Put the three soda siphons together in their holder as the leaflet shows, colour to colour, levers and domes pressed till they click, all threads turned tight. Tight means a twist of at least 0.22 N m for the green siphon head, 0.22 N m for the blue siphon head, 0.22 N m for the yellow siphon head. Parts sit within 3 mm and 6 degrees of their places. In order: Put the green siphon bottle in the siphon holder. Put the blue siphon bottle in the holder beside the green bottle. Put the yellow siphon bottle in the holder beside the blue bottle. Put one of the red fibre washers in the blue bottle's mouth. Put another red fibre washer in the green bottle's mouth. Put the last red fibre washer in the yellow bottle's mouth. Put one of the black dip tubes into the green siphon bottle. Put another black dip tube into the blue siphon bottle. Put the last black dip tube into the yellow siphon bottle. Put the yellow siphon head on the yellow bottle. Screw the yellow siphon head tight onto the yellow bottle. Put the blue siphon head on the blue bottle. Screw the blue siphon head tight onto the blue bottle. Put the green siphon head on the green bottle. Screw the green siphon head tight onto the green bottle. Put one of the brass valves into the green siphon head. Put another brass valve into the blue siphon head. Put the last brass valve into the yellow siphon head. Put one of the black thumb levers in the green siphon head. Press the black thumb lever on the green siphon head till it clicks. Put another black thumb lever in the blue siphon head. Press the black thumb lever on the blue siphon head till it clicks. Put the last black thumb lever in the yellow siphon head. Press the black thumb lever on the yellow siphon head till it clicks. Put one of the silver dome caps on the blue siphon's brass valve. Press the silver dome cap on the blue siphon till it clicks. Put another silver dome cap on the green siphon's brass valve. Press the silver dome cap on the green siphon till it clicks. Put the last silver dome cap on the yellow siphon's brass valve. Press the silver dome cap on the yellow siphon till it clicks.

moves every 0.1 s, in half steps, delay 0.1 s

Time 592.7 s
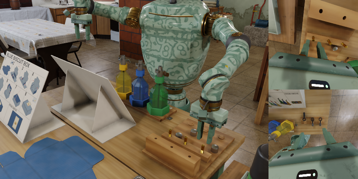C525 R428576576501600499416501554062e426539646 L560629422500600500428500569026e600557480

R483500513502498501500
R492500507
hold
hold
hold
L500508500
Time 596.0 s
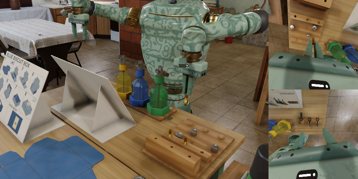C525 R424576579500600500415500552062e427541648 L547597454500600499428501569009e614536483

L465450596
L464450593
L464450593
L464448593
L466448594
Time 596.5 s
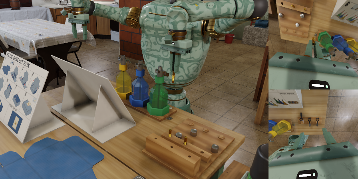C525 R424576579500600500415500552062e427541648 L538584479500600499427501569009e611523486

L466450591
L468456585
L473468572
L480482555
L488496533
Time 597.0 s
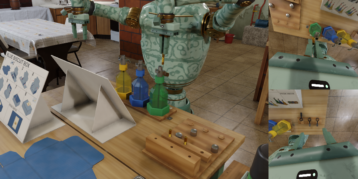C525 R424576579500600500415500552062e427541648 L529573501500600499427500569009e602511492

L495504516500502500500
L498504506
hold
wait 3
L500500500
L500506500
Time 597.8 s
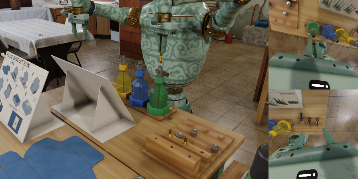C525 R424576579500600500415500552062e427541648 L528573504500600500428500569009e600510493

L498510499
L498510499
L498508499
L500510500
L502510501
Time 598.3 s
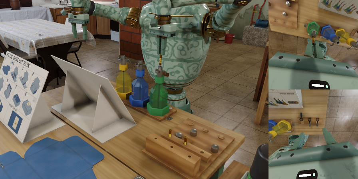C525 R424576579500600500415500552062e427541648 L527576503500600500428500569009e599511492

L502510501
L500510500
L500510500
L502510501
L502510501
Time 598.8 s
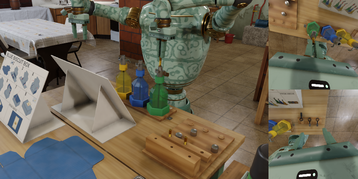C525 R424576579500600500415500552062e427541648 L527579503500600500428500569009e599513491

L500508500
L500508500
L499510502
L502510501
L502510501
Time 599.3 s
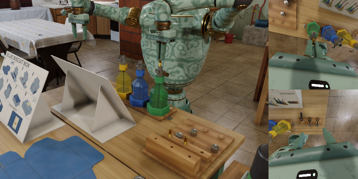C525 R424576579500600500415500552062e427541648 L527582504500600500428500569009e598514491

L500510500
L500510500
L502510501
L500510503
L500510500
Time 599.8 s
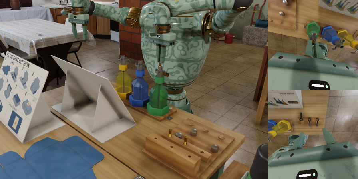C525 R424576579500600500415500552062e427541648 L527585504500600500428500569009e598515490

L500510500
L500510500
L502508501
L502504501
L500504500
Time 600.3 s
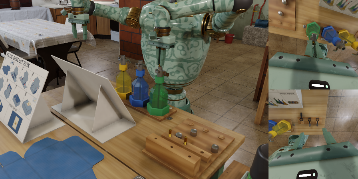C525 R424576579500600500415500552062e427541648 L527587504500600500428500569009e597517489

L500504500
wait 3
L500500503500500500516
hold
hold
L500498500
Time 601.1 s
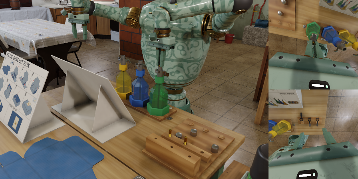C525 R424576579500600500415500552062e427541648 L527588504500600500428500569009e597517489

hold
hold
hold
hold
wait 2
L502482497
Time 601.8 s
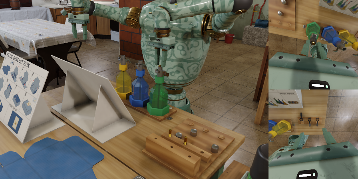C525 R424576579500600500415500552062e427541648 L527588504500600500428500569025e597517489

L505468486
L512478464
L517502443502500501500
L522528422
L526544410
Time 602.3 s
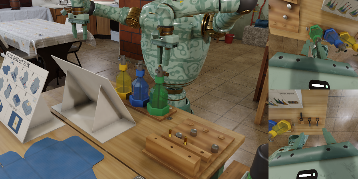C525 R424576579500600500415500552062e427541648 L530586494500600500428499570025e601518488

L527554406
L527556406
L526556407
L524556409
L526556407
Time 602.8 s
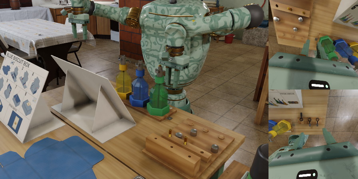C525 R424576579500600500415500552062e427541648 L537600469500600501428499570025e607531483

L526554407
L524554409497498500500
L524556409
L523556410
L520554418
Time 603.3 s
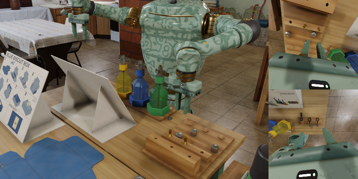C525 R424576579500600500415500552062e427541648 L544616445500600501428499569025e606544481

L515554442
L508550466
L501534486
L501520496
hold
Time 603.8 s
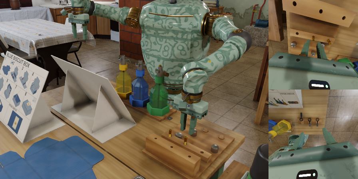C525 R424576579500600500415500552062e427541648 L547628433500600500428500569025e600554480

hold
hold
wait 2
L500508503
L501518506
L501520506e500504500
